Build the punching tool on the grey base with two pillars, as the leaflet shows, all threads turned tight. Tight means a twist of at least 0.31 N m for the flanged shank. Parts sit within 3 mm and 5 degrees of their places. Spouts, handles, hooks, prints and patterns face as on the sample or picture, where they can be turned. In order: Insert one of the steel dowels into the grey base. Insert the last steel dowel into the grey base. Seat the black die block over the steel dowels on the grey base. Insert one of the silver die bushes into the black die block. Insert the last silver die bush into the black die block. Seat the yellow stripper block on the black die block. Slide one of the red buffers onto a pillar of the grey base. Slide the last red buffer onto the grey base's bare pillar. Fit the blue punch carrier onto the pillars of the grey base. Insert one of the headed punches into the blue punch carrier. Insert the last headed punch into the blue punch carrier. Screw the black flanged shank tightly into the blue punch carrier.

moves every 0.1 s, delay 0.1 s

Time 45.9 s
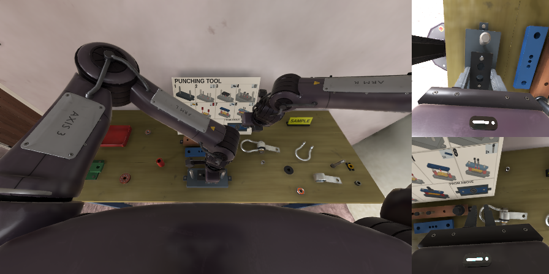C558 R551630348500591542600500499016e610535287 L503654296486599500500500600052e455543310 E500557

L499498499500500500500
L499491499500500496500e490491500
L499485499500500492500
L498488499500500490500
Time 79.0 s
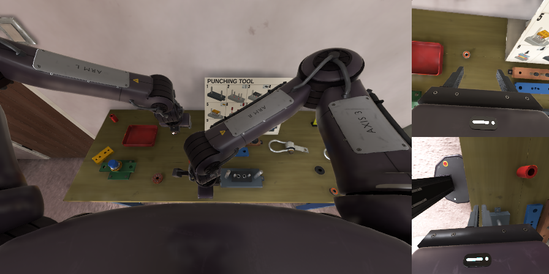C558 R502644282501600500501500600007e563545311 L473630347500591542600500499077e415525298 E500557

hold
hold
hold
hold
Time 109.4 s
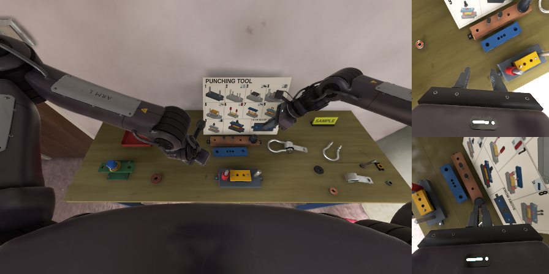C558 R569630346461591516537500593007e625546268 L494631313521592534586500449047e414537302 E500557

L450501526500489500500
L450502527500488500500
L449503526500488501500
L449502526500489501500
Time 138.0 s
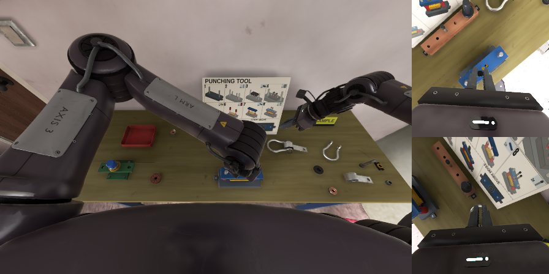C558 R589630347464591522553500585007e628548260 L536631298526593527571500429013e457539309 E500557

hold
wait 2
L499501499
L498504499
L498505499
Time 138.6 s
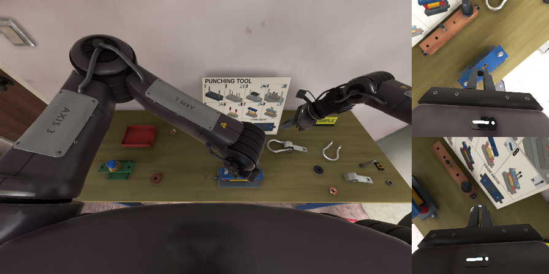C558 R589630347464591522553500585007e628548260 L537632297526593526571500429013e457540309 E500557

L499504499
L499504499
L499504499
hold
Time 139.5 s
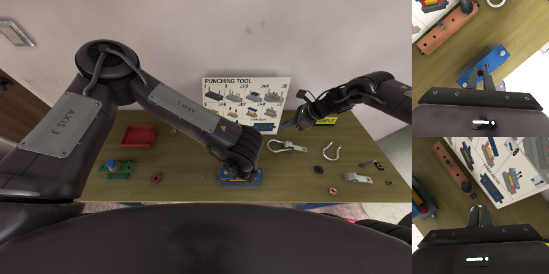C558 R589630347464591522553500585007e628548260 L536635297526593526571500429013e457541309 E500557

L499517499
L499516499
L498512499
L498508499
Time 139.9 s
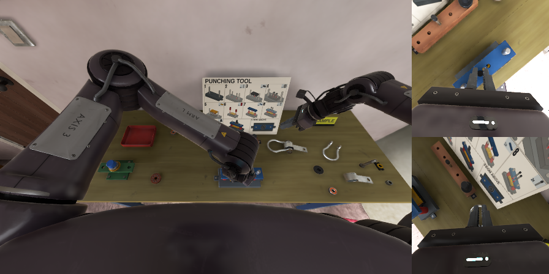C558 R589630347464591522553500585007e628548260 L536643297526593526571500429013e458546309 E500557

hold
L498502499500500500500
hold
hold
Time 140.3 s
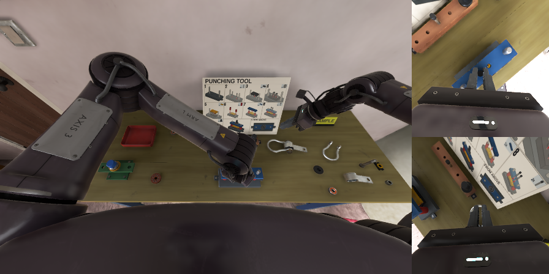C558 R589630347464591522553500585007e629548260 L536644298527593527571500429012e458547310 E500557

L499501499
L499500499500500500510
L499499499500500500509
hold
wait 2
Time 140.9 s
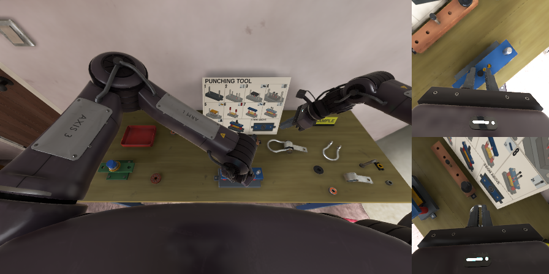C558 R589630347464591522553500585007e628548260 L536643298527593527571500429022e458547310 E500557

hold
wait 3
L499492500
L499484503500500500514
L499484516
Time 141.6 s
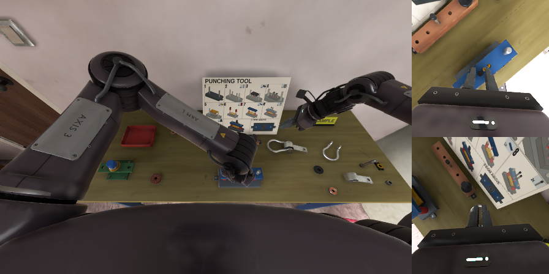C558 R589630347464591522553500585007e628548259 L536642298527593527571500429021e458546310 E500557

L499488530
L499493541
L499498547
L499501549e492500501
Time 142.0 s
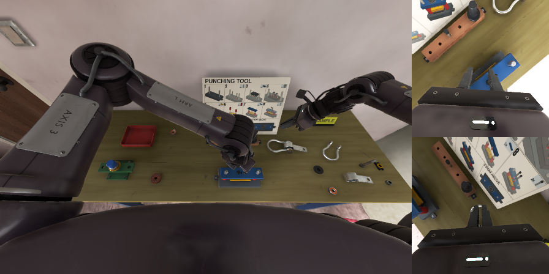C558 R589630347464591522553500585007e628548260 L536637310527593526571500429035e453543310 E500557

L500503548e497499500
L500505548
L500507546
L499509540
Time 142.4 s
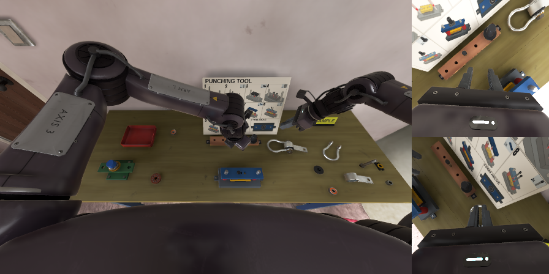C558 R589630346465591522553500585007e629548259 L537639331526593526571500429035e450543310 E500557

L499510532
L499509521
L499507511
L499504503
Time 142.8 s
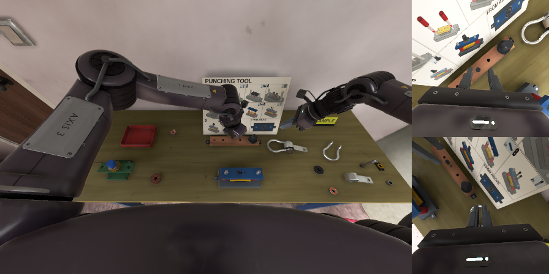C558 R589630346464591522553500585007e629548259 L537643346527593526571500429035e453546310 E500557

hold
hold
hold
hold
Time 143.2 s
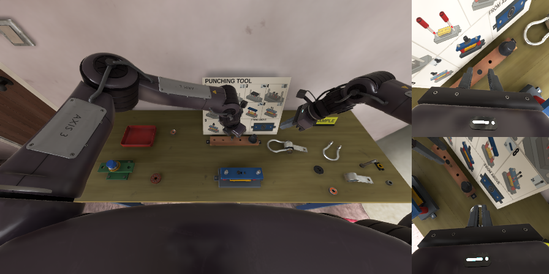C558 R589630346464591522553500585007e629548259 L537644347527593526571500429035e453547310 E500557

L498506499
L498513499
L499516499
L499515498
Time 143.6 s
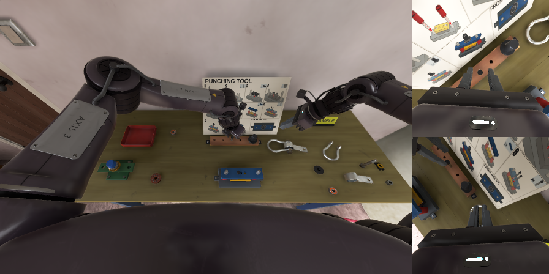C558 R589630346464591522553500585007e629548259 L537648348527593527571500429035e453549310 E500557

L499511498
L499506499
L499502499
hold
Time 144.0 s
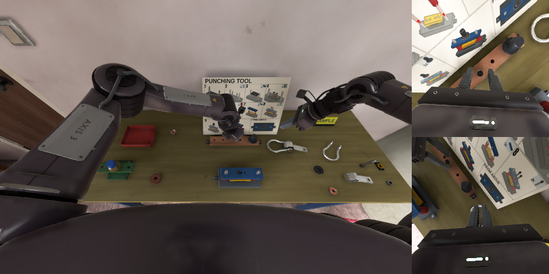C558 R589630346464591522553500585007e629548259 L537653347527593526571500429035e454552310 E500557

L499499499501500500465
hold
hold
hold
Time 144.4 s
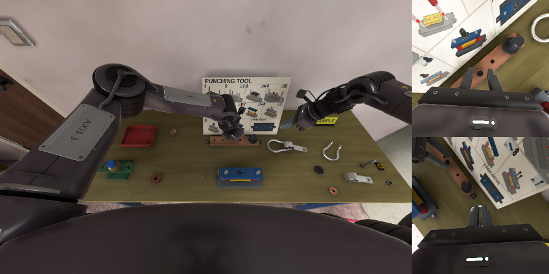C558 R589630346464591522553500585007e629548259 L537653347527593527571500429025e454553310 E500557

hold
hold
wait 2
L499490499
L499480497
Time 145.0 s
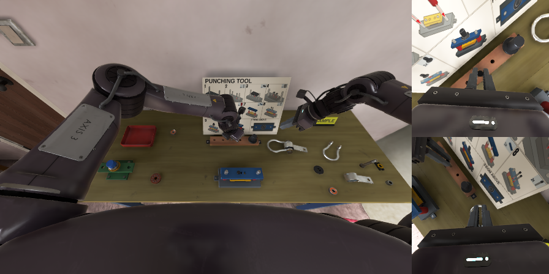C558 R589630346464591522553500585007e629548259 L537653347527593527571501429013e454552310 E500557

L499475490500502500500
L501475480500504499500
L503476468500506500500
L505477458500506500500
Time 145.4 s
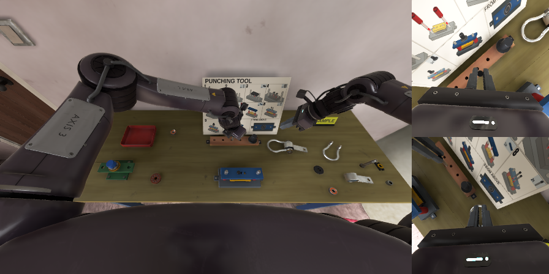C558 R589630346464591522553500585007e629548259 L537643343528592526569500427013e451547310 E500557

L506479453499507500500e500484498
L506481451499507500500
L506483451500507500500
L506485451500507500500
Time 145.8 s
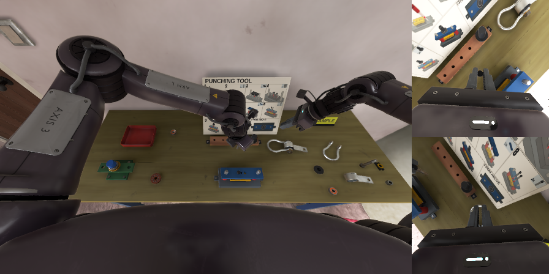C558 R589630346464591522553500585007e629548259 L540634324530592523561500421013e450540310 E500557

L505489455500506500500
L504492459500505500500
L503496467500505500500
L503500475500504500500
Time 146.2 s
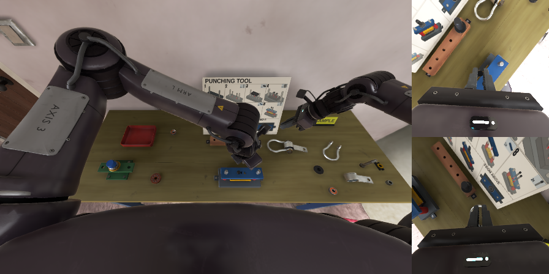C558 R589630347464591522553500585007e629548259 L542629305532592521553500415013e454537309 E500557

L502503484
L500506491499501500500
hold
hold
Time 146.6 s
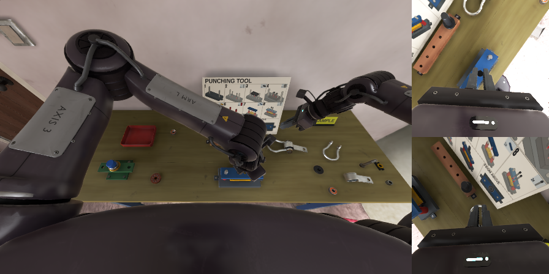C558 R589630347464591522553500585007e628548260 L544631297533593519550500413013e457538309 E500557

hold
hold
hold
L499502499
L499505499501500499500
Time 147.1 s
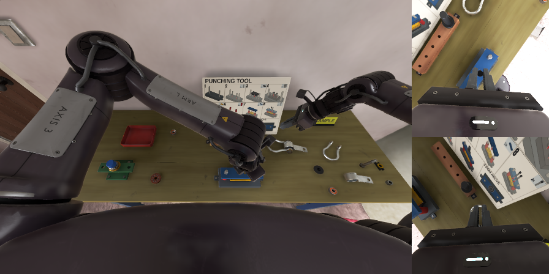C558 R589630347464591522553500585007e628548259 L544631297533593518550499413013e457538309 E500557

L499506499
L499505499
L499504499
L499504499
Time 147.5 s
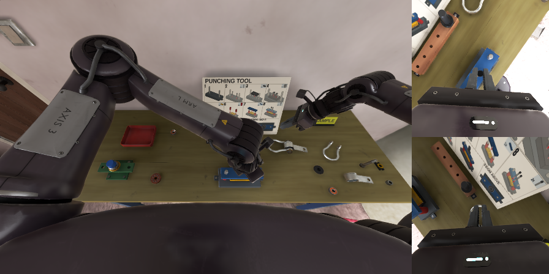C558 R589630347464591522553500585007e628548259 L544634297534592519550500413013e457540309 E500557

hold
hold
hold
L499507499
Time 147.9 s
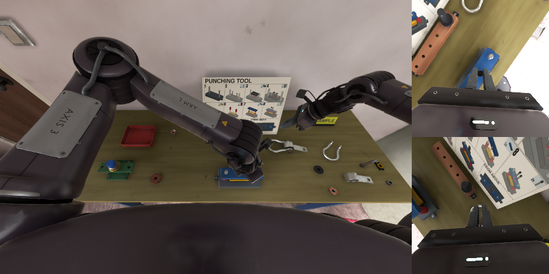C558 R589630347464591522553500585007e628548259 L544635297534592519550500413013e457540309 E500557

L499514499
L499517499
L499516499
L498513499
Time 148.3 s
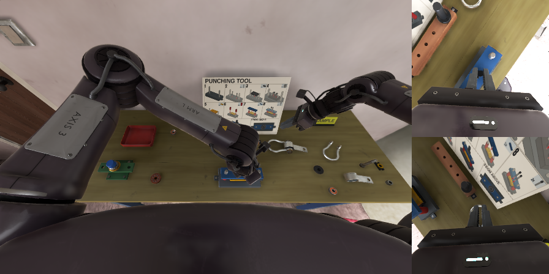C558 R589630347464591522553500585007e628548259 L544641297534592519550500413013e458543309 E500557

L498508499
hold
L498502499
hold
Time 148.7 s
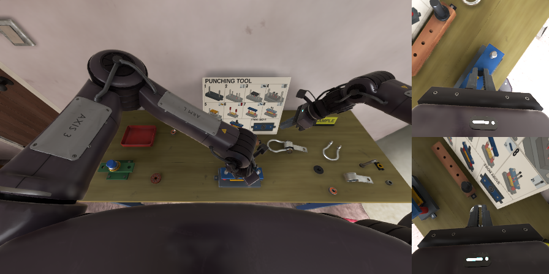C558 R589630347464591522553500585007e629548260 L544643297534592519550500413013e458546310 E500557

hold
L499501499
L499500499500500500510
L499500499500500500509
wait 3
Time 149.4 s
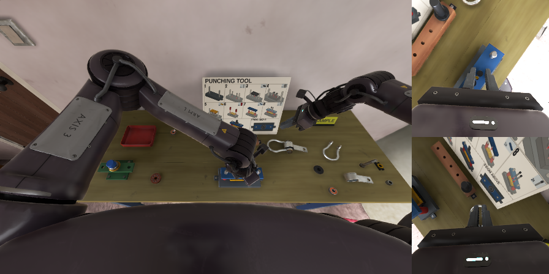C558 R589630347464591522553500585007e628548260 L544643297534592519550500413023e458546310 E500557

hold
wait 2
R490502499499495497536 L498492499
R481506498497490494500e491491524 L494484501
R476509498495488491500 L481481507
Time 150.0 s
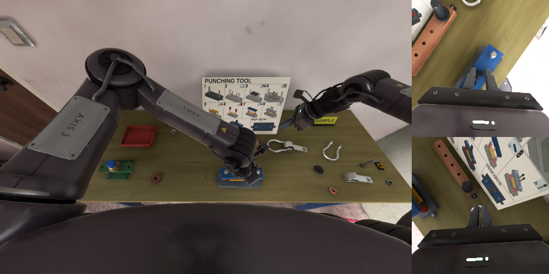C558 R586631347466592519549500587007e627548261 L543641297534592519550500413022e458545310 E500557

R475509499495487490500 L468482512
R474510499496486490500 L459485516500500499500
R475511499497486489500 L455487518e449486496
R476512498497486489500 L453489518e448487492
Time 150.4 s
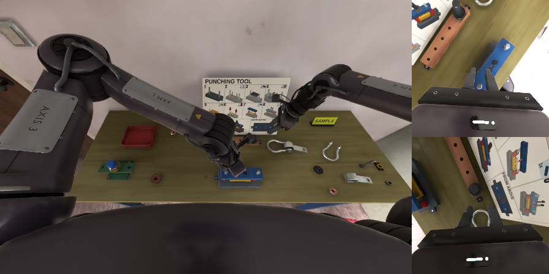C558 R576636346477597507530500595042e621544275 L529635303535592519550499413022e444540310 E500557

R477511499498486490500 L453490517501500500500e446490488
R479513499499486490500 L453491518501500499500e447495484
R481515499499487490500 L453493518e446495479
R486513500499490492500 L453493519
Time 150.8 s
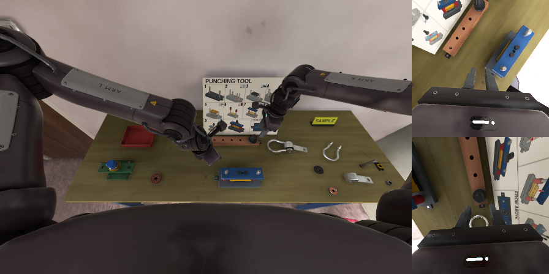C558 R567642346492600501509500600043e612543287 L509630312536591520550500413022e420535304 E500557

R493510500500493494500 L453495518501500500500
L453496518501500499500
R500501498500499499500 L454497518
L459499516
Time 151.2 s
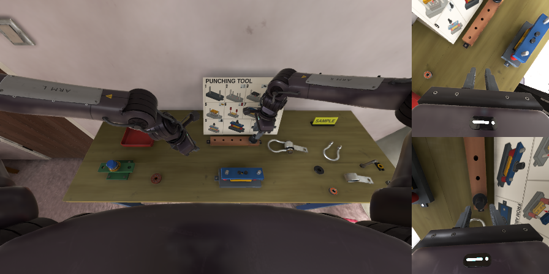C558 R564645347500600500500500600043e606543293 L489628320537591521550500413022e399534292 E500557

L466502513
L477504510e488503488
L486505506501500500500e495501494
hold
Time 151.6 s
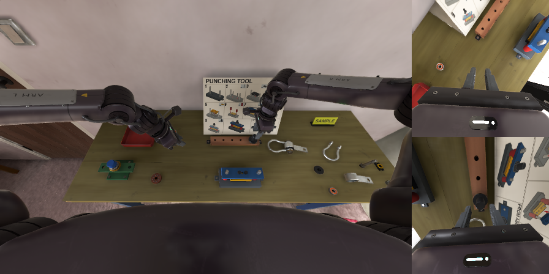C558 R564645347500600500500500600043e606543294 L476629326537590521550500413022e388537282 E500557

L499501499
hold
hold
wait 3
L501499499
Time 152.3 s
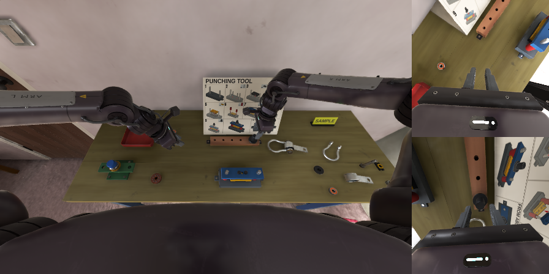C558 R564645347500600500500500600043e605543294 L475630326537590522550500413022e387537281 E500557

hold
R501500499
hold
hold
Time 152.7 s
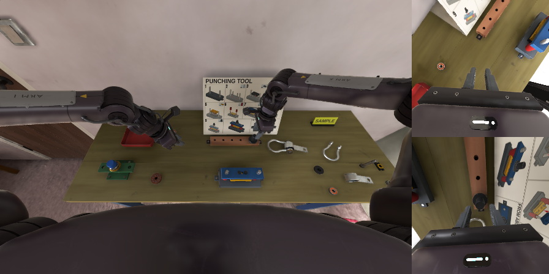C558 R565646347500600500500500600043e605543294 L475630326537590522550500413022e387537281 E500557

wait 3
R500507499
R500515498
R499518498e495506505
R499517499
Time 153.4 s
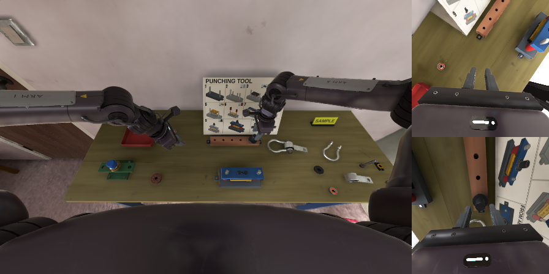C558 R565649347500600500500500600043e605545294 L475630326537590522550500413022e387537281 E500557

R500513499
R500507499
R500503499
hold
